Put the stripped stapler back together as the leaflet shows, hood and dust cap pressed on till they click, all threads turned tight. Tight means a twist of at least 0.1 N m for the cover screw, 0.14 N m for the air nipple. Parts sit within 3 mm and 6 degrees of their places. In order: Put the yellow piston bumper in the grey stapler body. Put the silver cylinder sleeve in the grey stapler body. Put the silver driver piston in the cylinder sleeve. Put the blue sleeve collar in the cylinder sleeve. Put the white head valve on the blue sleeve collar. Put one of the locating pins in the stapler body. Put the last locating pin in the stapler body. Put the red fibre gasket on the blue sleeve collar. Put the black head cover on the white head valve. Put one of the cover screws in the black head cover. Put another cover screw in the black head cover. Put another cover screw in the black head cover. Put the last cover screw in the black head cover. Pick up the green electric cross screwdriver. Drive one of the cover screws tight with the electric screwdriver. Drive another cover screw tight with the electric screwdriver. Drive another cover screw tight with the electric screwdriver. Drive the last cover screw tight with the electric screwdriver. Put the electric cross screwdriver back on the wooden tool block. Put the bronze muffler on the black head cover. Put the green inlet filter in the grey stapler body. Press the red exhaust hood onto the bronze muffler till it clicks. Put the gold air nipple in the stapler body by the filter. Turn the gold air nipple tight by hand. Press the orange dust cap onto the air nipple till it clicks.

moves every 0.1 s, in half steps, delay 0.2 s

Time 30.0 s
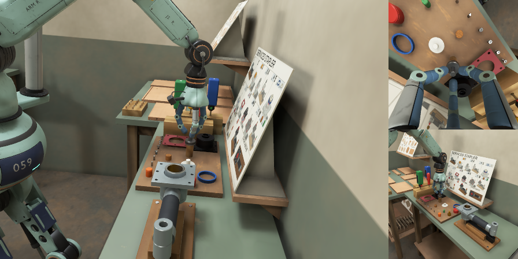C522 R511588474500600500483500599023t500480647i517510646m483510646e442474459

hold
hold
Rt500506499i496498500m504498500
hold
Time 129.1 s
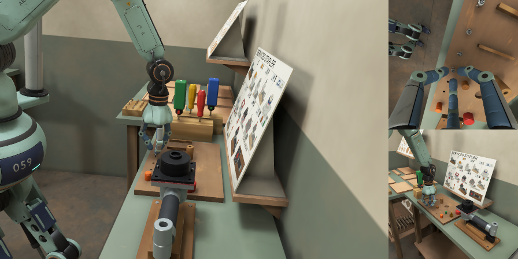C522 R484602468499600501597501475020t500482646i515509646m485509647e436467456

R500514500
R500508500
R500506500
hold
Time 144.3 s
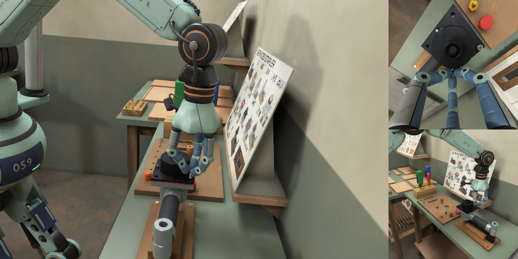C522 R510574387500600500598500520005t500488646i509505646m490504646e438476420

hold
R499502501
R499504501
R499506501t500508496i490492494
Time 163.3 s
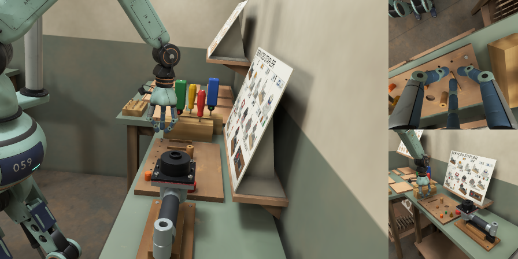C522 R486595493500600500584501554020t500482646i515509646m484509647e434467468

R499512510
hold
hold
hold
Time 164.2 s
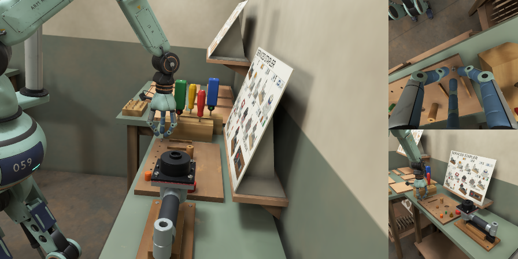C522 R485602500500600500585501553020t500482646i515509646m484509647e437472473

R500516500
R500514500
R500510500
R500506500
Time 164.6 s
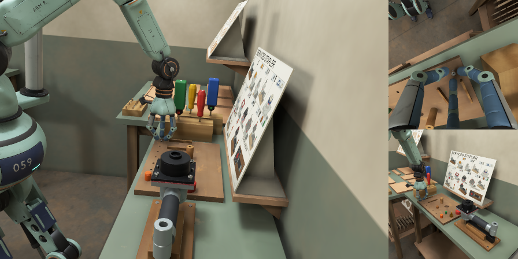C522 R485605500499600500585501553020t500482646i515509646m484509647e439474474

hold
hold
Rt500504500i496498500m504497500
hold
Rt500504500i496498500m505497500
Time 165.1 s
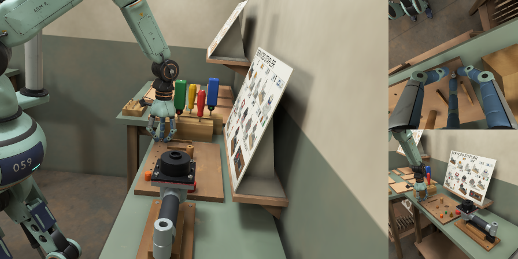C522 R485607500499600500585501553020t500482646i515509646m485509647e439475474

Rt500504500i496497500m505497500
Rt500504500i496497500m505498500
Rt500502500i496497500m503499500
Rt500503498i496498497m505497497
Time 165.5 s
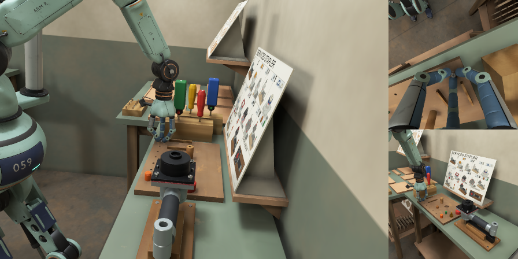C522 R485607500500600500585501553009t500487646i511507647m489506647e439475474

Rt500506496i491495494m510495494
Rt500509495i488493492m513492491
Rm512493492
Rm511493493
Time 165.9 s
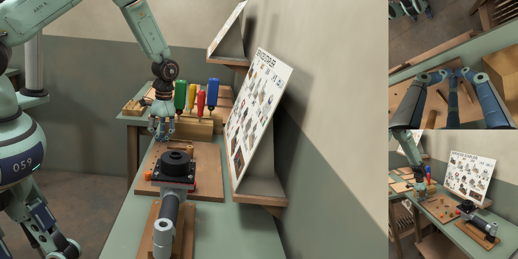C522 R485607500500600500585501553006t500488646i510506646m491505647e439475474

hold
hold
R500474500
R500450497
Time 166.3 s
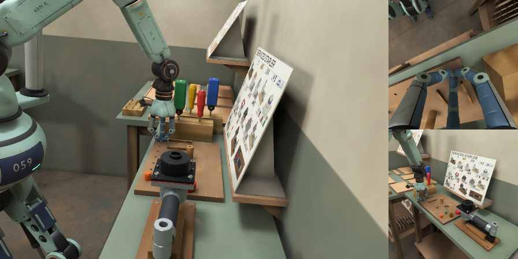C522 R485607500500600500585501553005t500488646i509505646m492505646e439475474

R500448480500496500500
R503458460501490501500
R507460436501484501500
R507458417500482500500
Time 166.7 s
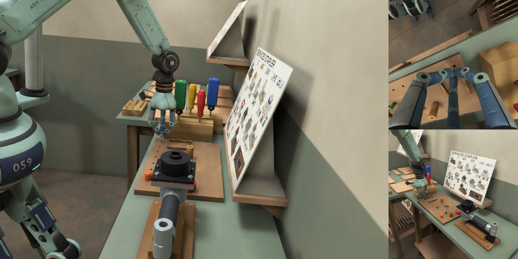C522 R485599498500600500584500554005t500488646i509505646m492505646e436470471

R507458408500480500500m509492494
R507460408500480500500
R506464410499480501500
R509466407499480501500
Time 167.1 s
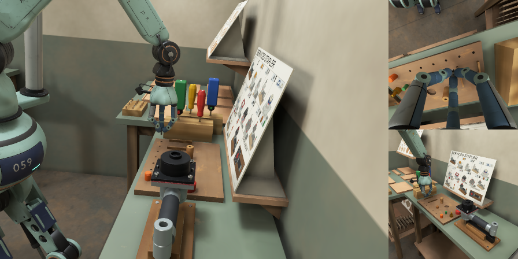C522 R487590481500600501576500565005t500488646i509505646m492505646e431463461

R510466405499480501500
R507468408497480500500t500509495i491492494m511495494
R509468407499480499500
R508470405500480500500
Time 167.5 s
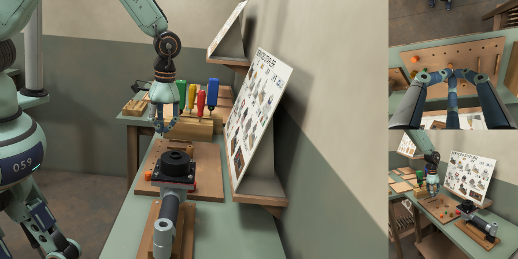C522 R489582461499600501565500576005t500488646i508507646m491503646e427458451

R508472405499480501500i492491494
R509472407499482501500
R509472407499482499500
R509476404499480499500
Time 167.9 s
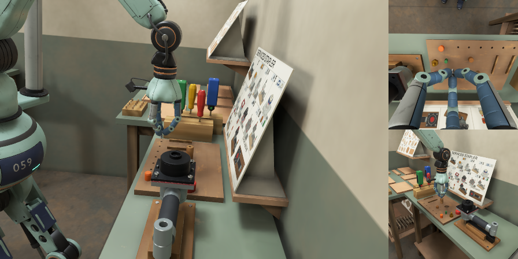C522 R490575439499600501552500585005t500488646i509506646m491503646e423456443

R509480407499480501500
R510484408499482501500
R507494428499486499500
R503508452499488499500
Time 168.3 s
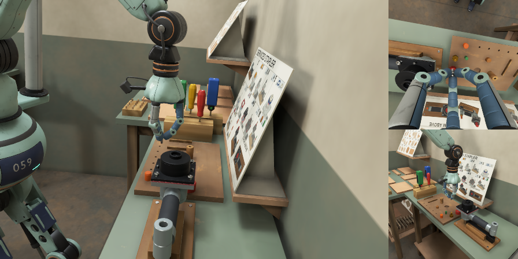C522 R492569418499600500539500592005t500488646i509505646m492504646e423457436

R502522476
R503532492i491491493m510495494
R500524500
hold
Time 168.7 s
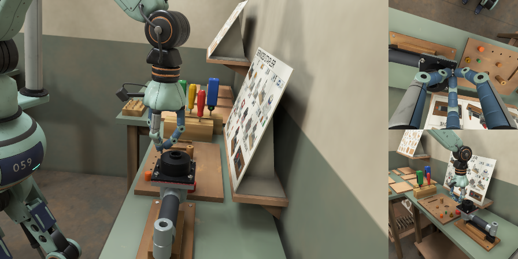C522 R493571406500600500531500595005t500488646i509505646m492504646e425459431

hold
hold
Rt500510495i489494494m508493495
hold
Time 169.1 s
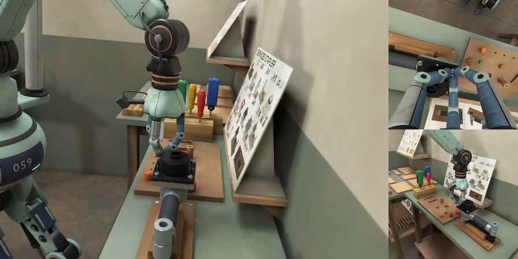C522 R493574406500600500531500595005t500488646i511503646m492505646e426460430

hold
R501502499
R503506500i489495494m508492494
R503506500
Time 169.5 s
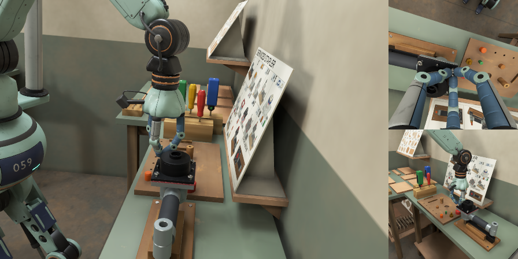C522 R493574406500600500531500595005t500488646i510503646m492505646e426460430

R500506500
hold
R500504500
hold
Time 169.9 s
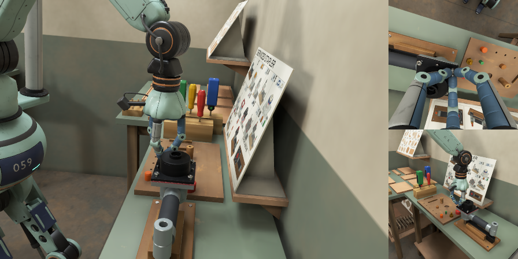C522 R493575406500600500531500595005t500488646i510505646m491504646e427461430

hold
Ri491492494m510496495
hold
hold
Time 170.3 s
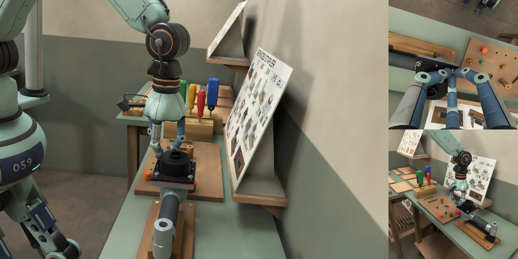C522 R493575406500600500531500595005t500488646i509506646m491502646e427461430

R500504500
R500506500
R500506500
R500504500
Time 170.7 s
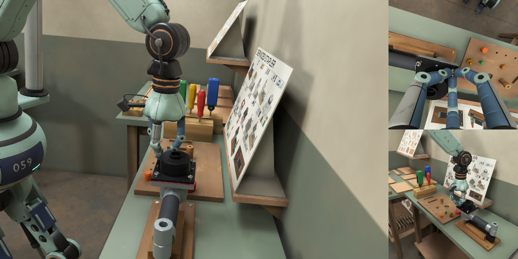C522 R493576406500600500531500595005t500488646i509505646m491503646e427461430

R500504500
R500504500i491491494m510496494
hold
hold
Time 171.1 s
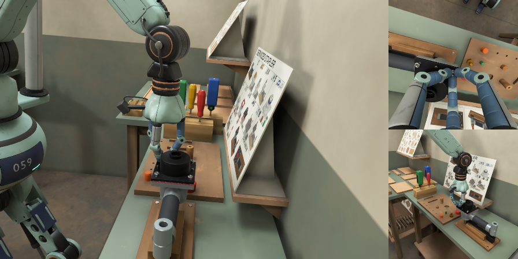C522 R493577406500600500531500595005t500488646i510506646m491503646e427462430

hold
Rt500505498i494497497m504497498
Rt500499500i499501500m499499500
Rt500498500i501502500m498500500
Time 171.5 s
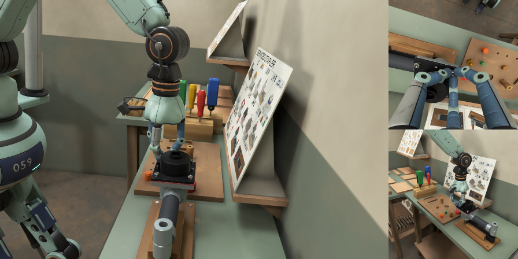C522 R493577406500600500531500595005t500488646i511503646m492505646e428462430

Rt500496500i503503500m496501500
Rt500495500i505503500m493504500
Rt500495500i505504500
Rt500498500i503503500
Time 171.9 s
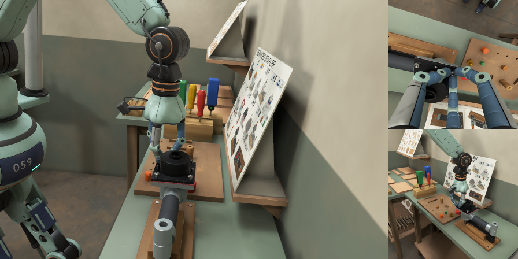C522 R493577406500600500531500595010t500485646i512506646m490505646e428462430

hold
R500498500
Rm500501500
R500494500
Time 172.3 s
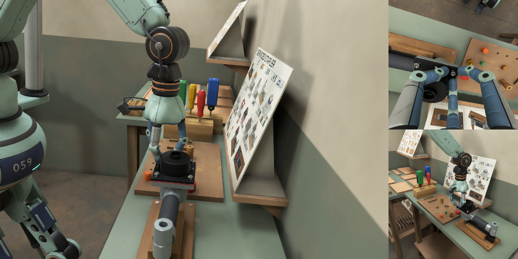C522 R493577406500600500531500595021t500481646i516509646m484509646e428462430

R500488500
R500480511
R501472533500498500500
R503468559500496500500
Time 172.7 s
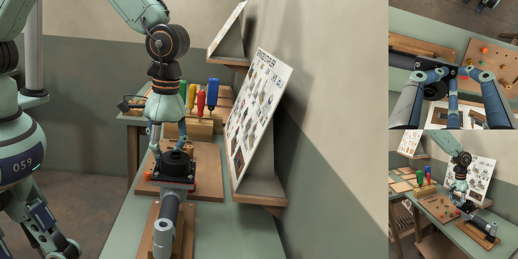C522 R493576406500600500531500595021t500482646i516509646m484509646e427461430

R504466586500494500500
R504468603501492501500
R505472605501492501500
R505474605500494500500
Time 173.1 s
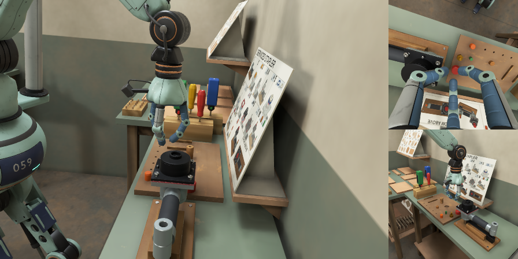C522 R494569419500600499529501596021t500482646i516509646m484509646e423457436

R505476605500494500500
R504476606501494501500
R505478605501494501500
R507478606503494500500t500494500i504503500m495503500
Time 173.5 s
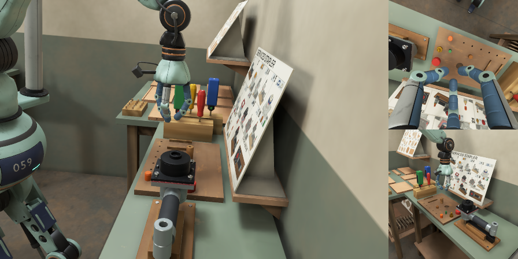C522 R495563442500600499523501597021t500482646i516510646m484509646e421454445

R507480606503494500500
R505482605500492500500t500488500i510506500m490506500
R505482605500492500500t500489500i511506500m490506500
R505482608503494500500t500490500i510505500m491505500
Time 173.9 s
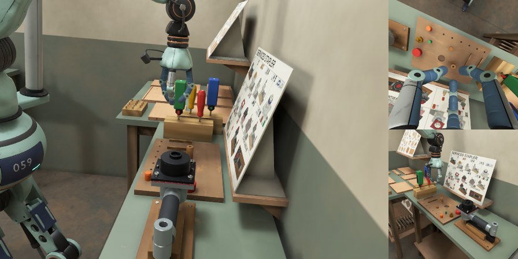C522 R496558466500600499519501598029t500477646i519511646m481511646e421454453

R507484609503494500500t500493500i508504500m492504500
R505486608500494500500
R504486606500494500500
R505488608503492500500
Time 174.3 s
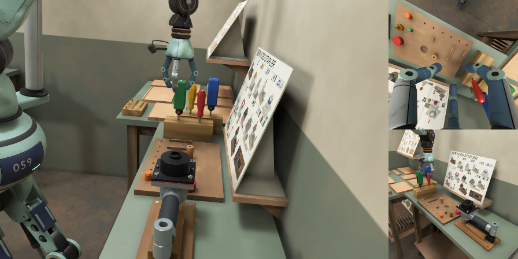C522 R498554490500600499514501599053t500465646i530517646m470517646e423457462

R507492606503492500500
R505500593
R504508569501496499500
R503508540
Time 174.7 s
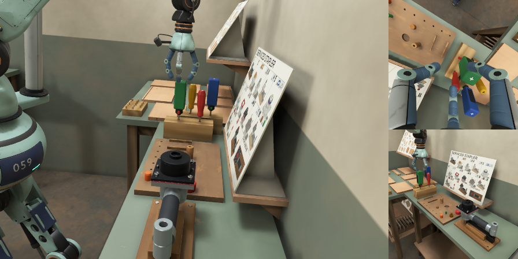C522 R499551514499600499508501600059t500463646i533519646m467519646e427462473

R501504516
hold
hold
hold
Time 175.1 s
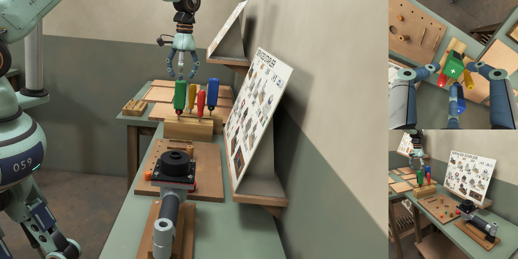C522 R499553524500600499507501600059t500463646i533519646m467519646e429466478

hold
R500504500
R500508500
R500520500
R500532500
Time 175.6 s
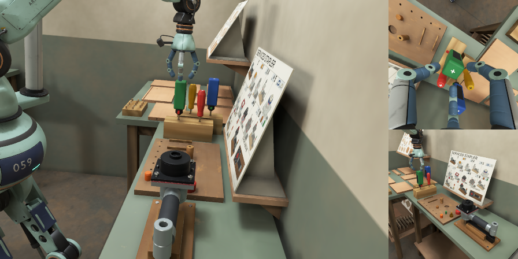C522 R499553524500600500506500600059t500463646i533519646m467519646e429466478

R501550499
R501562499
R500568500
R500568500
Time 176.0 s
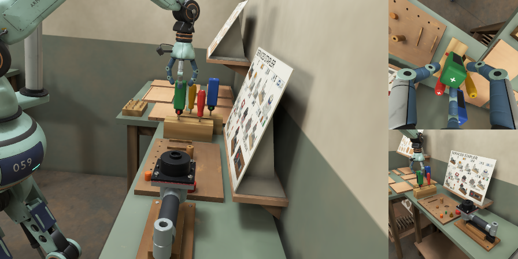C522 R499562524500600500506500600059t500463646i533519646m467519646e431468479

R499564499
R500552500500500500500
R500534500
R500520500
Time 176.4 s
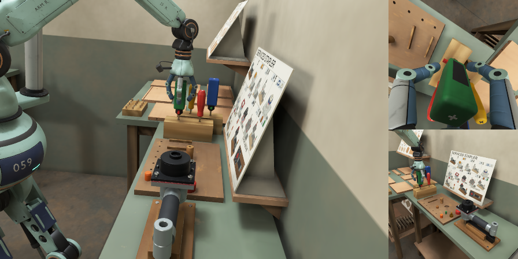C522 R499576524500600500507500600059t500463646i533519646m467519646e434473481

hold
R500502500
Rt500504500i496498500m504498500
hold
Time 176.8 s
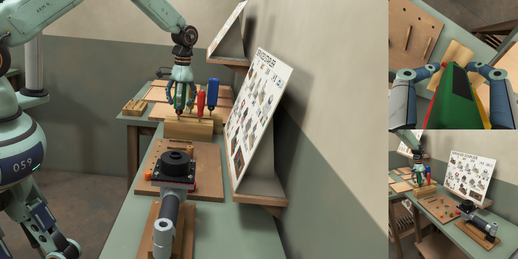C522 R499580524500600500507500600059t500463646i533519646m467519646e436475482

Rt500504500m504498500
Rt500504500i496498500m504498500
Rt500504500m504498500
Rt500504500i496498500m504498500
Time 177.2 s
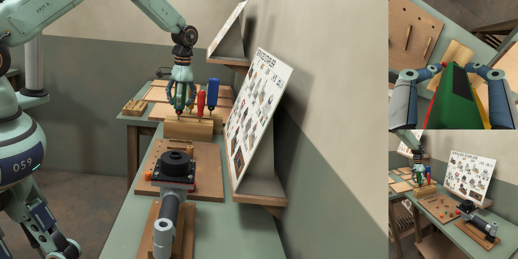C522 R499580524500600500507500600050t500467646i529517646m471517646e436475482

Rt500504500i501500500m499500500
Rt500504500
Rt500504500
Rt500504499i492496498m508496498
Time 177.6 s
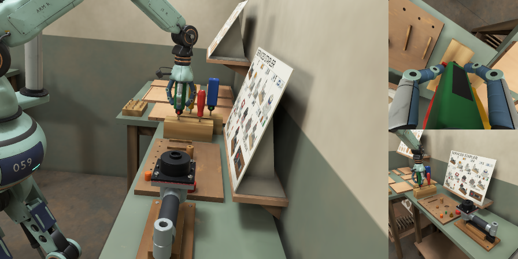C522 R499580524500600500507500600046t500472646i529516647m472516647e436475482

Rt500515494i478487491m523487491
Rt500524487i467481481m534481481
Rt500527485i465480478m536480477
Ri465482479m535482478
Rt500525486
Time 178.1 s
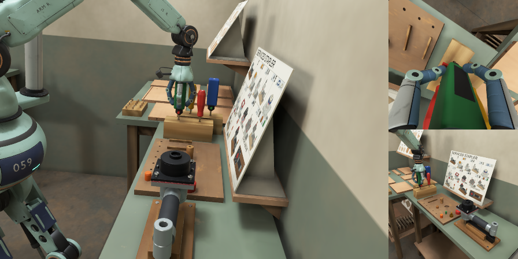C522 R499580524500600500507500600038t500477645i526513646m475513646e436475482

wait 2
R499470501
R499438501
R500416500
R499414496
R499432476
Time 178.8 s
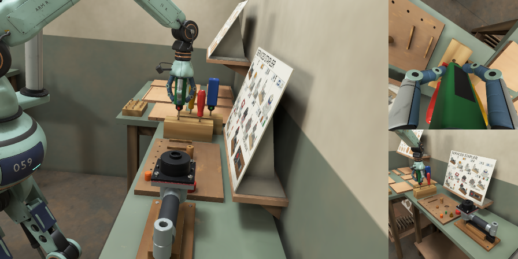C522 R499574524500600499507501600038t500477645i526513646m475513646e434472481

R499454453
R498464424
R495468404
R493470394
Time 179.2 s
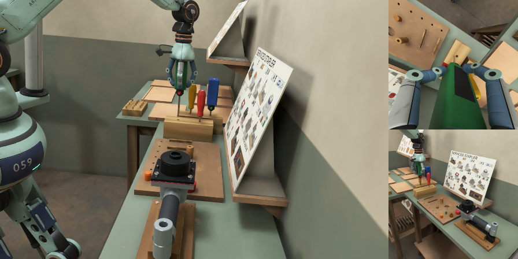C522 R499559519500600500507500600038t500477645i526513646m475513646e429466476

R493472394
R495474395
R495476395
R495478392
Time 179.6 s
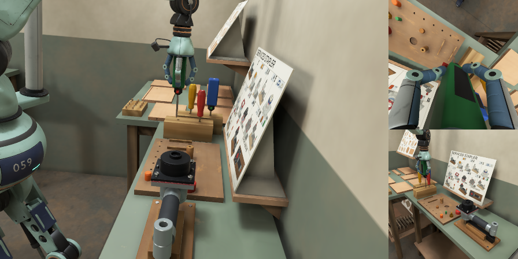C522 R498553497500600500506500600038t500477645i526513646m475513646e424457464

R495478395
R493478394
R495480392
R496482394
